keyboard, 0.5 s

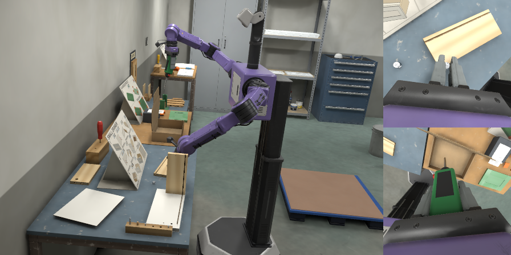R -101 412 2291, 1 100 -1, -45 1 89, 46. L -47 811 1705, -34 78 53, 78 -8 62, 13. Base. Camera 878, 2 33 94, 100 -7 0

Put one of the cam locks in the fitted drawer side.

R> x10 L> a32 r47 s21 k11 e14 l4 x13
